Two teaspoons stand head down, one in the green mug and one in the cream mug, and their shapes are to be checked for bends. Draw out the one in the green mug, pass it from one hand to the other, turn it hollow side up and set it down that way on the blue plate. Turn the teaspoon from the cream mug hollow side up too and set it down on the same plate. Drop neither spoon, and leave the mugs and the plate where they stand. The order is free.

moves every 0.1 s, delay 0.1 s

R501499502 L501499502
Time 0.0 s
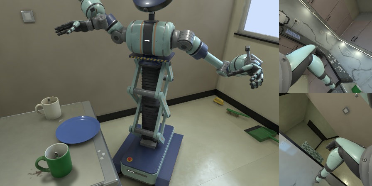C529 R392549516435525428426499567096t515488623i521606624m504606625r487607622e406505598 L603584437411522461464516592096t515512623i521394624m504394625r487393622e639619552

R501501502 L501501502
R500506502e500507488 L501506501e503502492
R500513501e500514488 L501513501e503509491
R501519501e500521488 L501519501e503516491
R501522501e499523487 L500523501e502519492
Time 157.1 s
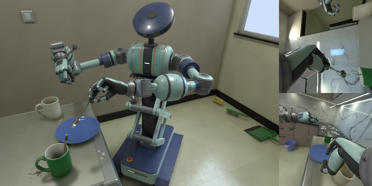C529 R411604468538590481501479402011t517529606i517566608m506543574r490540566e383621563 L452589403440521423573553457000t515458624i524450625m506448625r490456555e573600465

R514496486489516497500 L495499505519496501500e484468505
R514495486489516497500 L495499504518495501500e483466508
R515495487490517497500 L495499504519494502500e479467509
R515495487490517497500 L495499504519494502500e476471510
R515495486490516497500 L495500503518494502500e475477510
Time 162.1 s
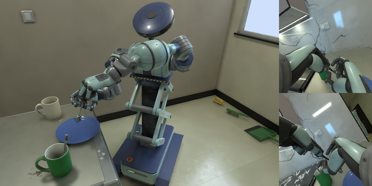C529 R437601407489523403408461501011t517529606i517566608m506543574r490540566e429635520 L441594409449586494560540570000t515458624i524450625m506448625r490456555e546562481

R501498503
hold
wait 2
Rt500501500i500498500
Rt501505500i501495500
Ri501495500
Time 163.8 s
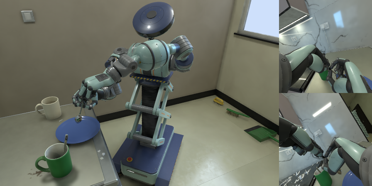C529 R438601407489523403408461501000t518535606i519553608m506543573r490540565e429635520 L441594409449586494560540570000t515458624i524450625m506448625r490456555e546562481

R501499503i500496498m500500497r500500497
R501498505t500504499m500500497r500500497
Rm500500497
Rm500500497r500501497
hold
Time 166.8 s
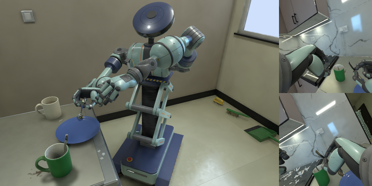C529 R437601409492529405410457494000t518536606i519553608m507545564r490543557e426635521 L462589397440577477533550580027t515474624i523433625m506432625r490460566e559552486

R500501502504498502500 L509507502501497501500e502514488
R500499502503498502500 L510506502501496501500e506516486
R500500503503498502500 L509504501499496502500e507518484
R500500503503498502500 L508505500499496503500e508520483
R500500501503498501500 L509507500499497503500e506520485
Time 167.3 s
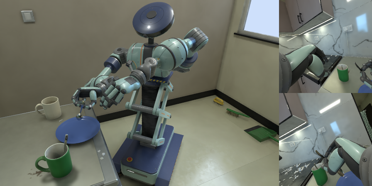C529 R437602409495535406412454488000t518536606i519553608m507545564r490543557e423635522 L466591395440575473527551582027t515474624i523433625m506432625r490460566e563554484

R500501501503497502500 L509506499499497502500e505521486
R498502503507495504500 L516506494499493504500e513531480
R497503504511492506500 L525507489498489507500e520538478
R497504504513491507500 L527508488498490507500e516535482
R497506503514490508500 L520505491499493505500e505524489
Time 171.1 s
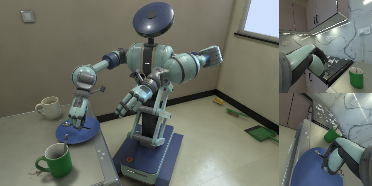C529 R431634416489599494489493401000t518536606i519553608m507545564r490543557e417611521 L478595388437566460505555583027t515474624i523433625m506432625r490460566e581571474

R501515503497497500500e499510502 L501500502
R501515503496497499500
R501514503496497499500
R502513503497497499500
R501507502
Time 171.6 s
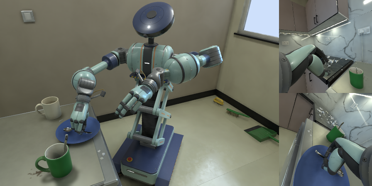C529 R431641416490599488493487401000t518536606i519553608m507545564r490543557e412617525 L478595388437566460505555583027t515474624i523433625m506432625r490460566e581571474

R501502502
hold
hold
Rt500502499i501498499
Rt501500500i500499500
Rt500499500i500501500
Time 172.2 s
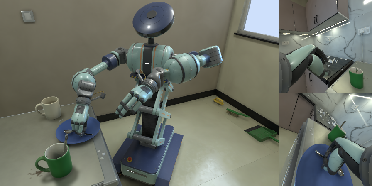C529 R431643416491599486494486401000t518536606i519553608m507545564r490543557e412619525 L478595388437566460505555583027t515474624i523433625m506432625r490460566e581571474

hold
Rt500498500i500502500
Rt500497500i499505500m500500502r500499503
Rt500494500i499509500m500499506r500499505
Rt500493500i499510499m500500506r500498506
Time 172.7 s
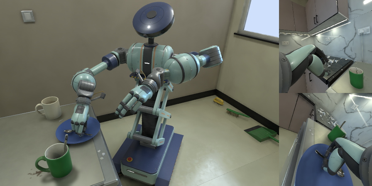C529 R431643416491599486494486401001t518534606i519556608m507545565r490542558e412619525 L478595388437566460505555583027t515474624i523433625m506432625r490460566e581571474

Rm500500506r500499505
Rt500499500m500500504
R500493502t500501500m500499503r500500502
R500482502
R500472502499500500500
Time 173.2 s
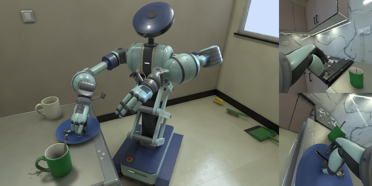C529 R431642416491599486494486401011t518528606i518565607m507544573r490540565e412618525 L478595388437566460505555583027t515474624i523433625m506432625r490460566e581571474

R500467504499500498500
R498465508498501494500 L495500502500499500500
R494465513496501489500 L485501502500498501500
R491467517494501486500 L471502503500497501500
R489470520494502484500 L461503503500496502500
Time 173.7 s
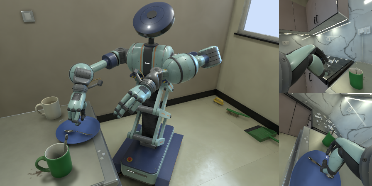C529 R430626419499599483492483402011t518529606i518566607m507543574r490540566e409613527 L475595388437566459504555583027t515474624i523433625m506432625r490460566e578572473

R490473520494502483500 L454503503499496503500e444513494
R491472520493501482500 L454504503499495503500e440514497
R491473519493501482500e487505513 L454504503499495503500e439517500
R491472520494501483500 L455507502499496503500e438522502
R491473520494502483500 L461512499499496502500
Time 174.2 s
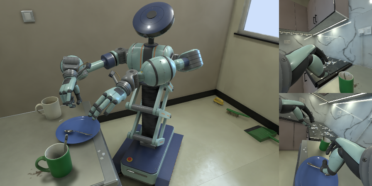C529 R426611428528592471484475405011t518529606i518566607m507543574r490540566e399615536 L452597388437563454495555583027t515474624i523433625m506432625r490460566e555575472

R491474520494502483500 L468519496
R491473519494501482500 L476521494500498501500
R492473519494501482500 L485519494
R492474519493502483500 L494512497
R492474519493502484500 L500506501
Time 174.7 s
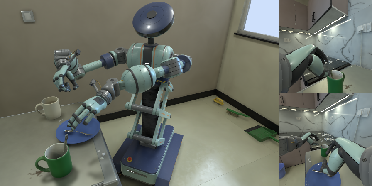C529 R421596438553575461473471408011t518529606i518566607m507543574r490540566e392619545 L436606385438562452491555583027t515474624i523433625m506432625r490460566e535586475

R494477517494501486500
R495482513496500489500
R497490508498500493500
R499495504
R501498503499500499500
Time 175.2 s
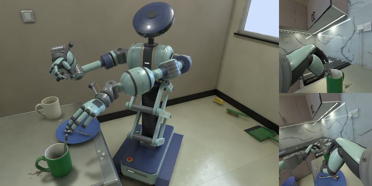C529 R418586445567558454465470411011t518529606i518566607m507543574r490540566e389622551 L435608384438562451490556583027t515474624i523433625m506432625r490460566e533587475

hold
hold
R501499501
L502499503
L502499502
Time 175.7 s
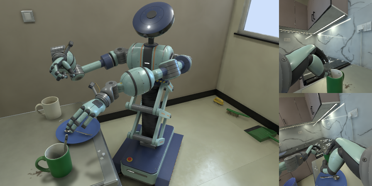C529 R418585445568557453464470412011t518529606i518566607m507543574r490540566e389623551 L435608384438562451490556583027t515474624i523433625m506432625r490460566e533587475

R501499501
hold
hold
hold
L499505502
L496510500e478527506
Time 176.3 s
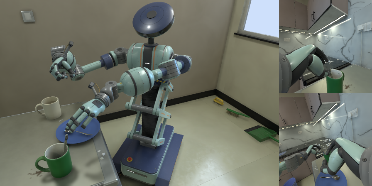C529 R419585445568557453464470412011t518529606i518566607m507543574r490540566e389623551 L435607383438562451490556583027t515474624i523433625m506432625r490460566e533588475

L495514499500501500500e475533505
L497515498e475533507
L498513500
L499511502501500499500
L507505498499499497500
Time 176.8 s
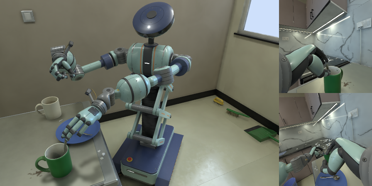C529 R419585445568557453464470412011t518529606i518566607m507543574r490540566e389623551 L431614380438562452491555583027t515474624i523433625m506432625r490460566e526597476

L502504505500500500500e480513512
L502502510e486507507
Le490507505
hold
hold
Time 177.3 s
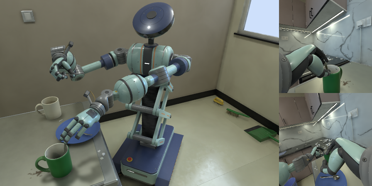C529 R418585445568557453464470412011t518529606i518566607m507543574r490540566e389623551 L430616380438562452491555583027t515474624i523433625m506432625r490460566e521598479

L504500509
L501500512
L501499512
hold
L506500508
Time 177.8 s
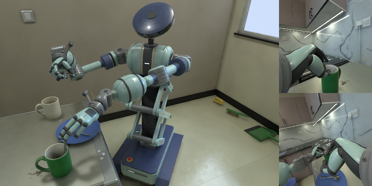C529 R418585445568557453464470412011t518529606i518566607m507543574r490540566e389623551 L428615381438562452491555583027t515474624i523433625m506432625r490460566e521598480

hold
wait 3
L507500507
hold
L507500507
L507500507500500499500
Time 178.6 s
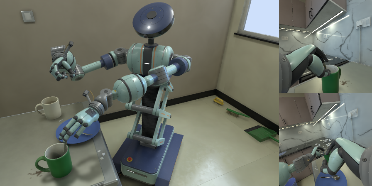C529 R419585445568557453464470412011t518529606i518566607m507543574r490540566e389623551 L429616381438562452491555583027t515474624i523433625m506432625r490460566e521598479

L508500506
hold
L507500507
L507500507
hold
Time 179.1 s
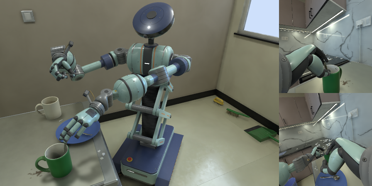C529 R419585445568557453464470412011t518529606i518566607m507543574r490540566e389623551 L429616380439563453492555583027t515474624i523433625m506432625r490460566e521598479

hold
hold
L506501508
L506503508
hold
hold
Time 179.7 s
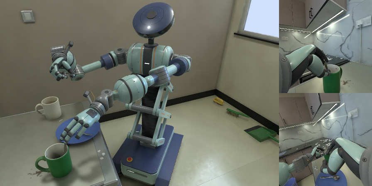C529 R419585445568557453464470412011t518529606i518566607m507543574r490540566e389623551 L430616380439563452492555583027t515474624i523433625m506432625r490460566e522598479

hold
Lt500499500i500501500m500501500
Lt500495500i500504500m500504500
Li500504500
Lt500496500i500504500m500504500
Lt500496500i500504500m500504500
Lt500496500i500504500m500504500
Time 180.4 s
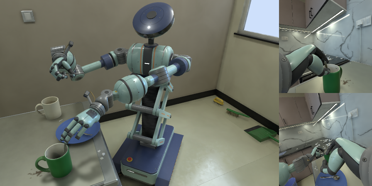C529 R419585445568557453464470412011t518529606i518566607m507543574r490540566e389623551 L430616380439563452492555583017t515469624i523437625m506437625r490460566e522598479

Lt500496500i500505500m500504500
Lt500496500i500505500m500504500
Lt500496500i500505500m500504500
Lt500496500i500505500m500504500
Lt500496500i500505500m500504500
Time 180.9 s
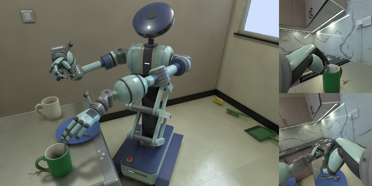C529 R419585445568557453464470412011t518529606i518566607m507543574r490540566e389623551 L430616380439563452492555583004t515463624i524444626m506443625r490460566e522598479

Lt500496500i500505500m500505500
Lt500496500m500505500
Lt500496498i499502498m500500499r500500499
Lt501491496i499504497m500501498r500500497
Li499503498
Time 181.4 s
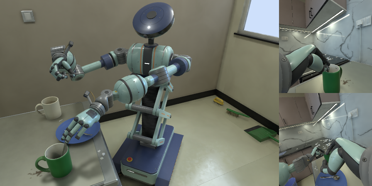C529 R419585445568557453464470412011t518529606i518566607m507543574r490540566e389623551 L430617380439563453492555583000t515460624i523449625m506447625r490460566e522598479

Lt500494498m500502499r500500497
Lr500500497
L506499507i499504499r500500497
Lr500500497
Lt501494498r500500497
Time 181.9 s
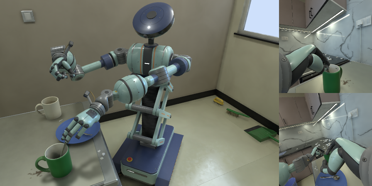C529 R419585445568557453464470412011t518529606i518566607m507543574r490540566e389623551 L430616380439563452492555583000t515458624i524449625m507447624r490459560e521598479

hold
Lt501493498r500499498
hold
Lm499503499r500499499
L505498508i499504498r499499499
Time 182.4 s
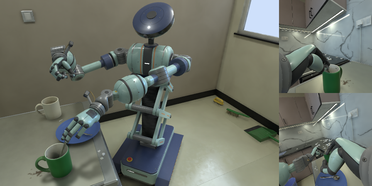C529 R419585445568557453464470412011t518529606i518566607m507543574r490540566e389623551 L430616380439563453492555583000t515458624i524449625m507447624r490458557e521598479

L506497508t501492497
L507496510499499499500r500499499
L512494511497498498500i499504499
L515492512497497496500
L515491511498497496500i498505498e508501495
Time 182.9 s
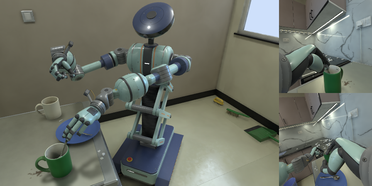C529 R418585445568557453464470412011t518529606i518566607m507543574r490540566e389623551 L431614381441563450491557582000t515457624i524449625m506447624r490457556e524595478

L510494509499498497500e501508498
hold
hold
Lt500496499i500503499m501501500
L502497504t500498499i500502499m501500500r500500501
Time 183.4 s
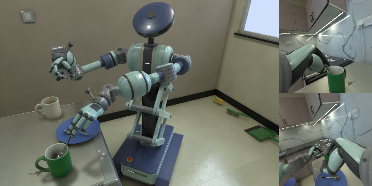C529 R419585445568557453464470412011t518529606i518566607m507543574r490540566e389623551 L434613383444564447491558581000t515457623i523449625m506447625r490457556e529592475

L503490505i500502500r500501503
L504481507e493506503
L506474508r500501502
L507472508
L507467508t500496499i499502499
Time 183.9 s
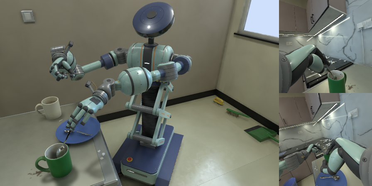C529 R419585445568557453464470412011t518529606i518566607m507543574r490540566e389623551 L435604384444564447491558581000t515459624i524449626m507446625r490458559e531590475

L508464509t500495498i499503498m499502499
L507469509r500500499
L506477508
L504488506r500499499
Lt501495498
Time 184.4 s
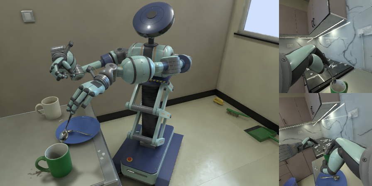C529 R419585445568557453464470412011t518529606i518566607m507543574r490540566e389623551 L437589386444564447491559581000t515458623i524450625m506447625r490458558e534583476

Lr500499499
Lt501494499
L502500505
L503499514503498502500i499503499m500503499r500500499
L505497524506495503500t501494498e499497502
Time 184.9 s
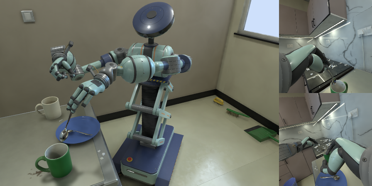C529 R419585445568557453464470412011t518529606i518566607m507543574r490540566e389623551 L437589387444564448491558581000t515457624i524449625m506446625r490457557e534582476

L505496533508494504500i499504499e501492503
L506495539509493505500t501493498
L506496542510492505500t501493497i498505498
R502499501500501500500 L506496541511492505500t501492497m500504498
R505498500498503499500 L505496541511492505500e496494504
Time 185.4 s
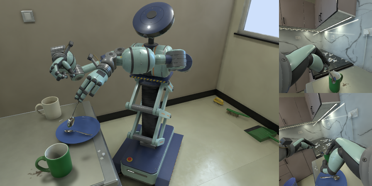C529 R419585445568557453464470412011t518529606i518566607m507543574r490540566e389623551 L440587407445568452475542587000t515457623i523449625m506447625r490457556e541574477

R510497499496506498500 L505496541511492505500e494493505
R517498496494509496500 L505495541511493505500e494494505
R524500491493510496500 L505496539511493505500
R528504485494508497500 L505496533509494504500
R528508482496505498500e516510481 L503498524507495503500
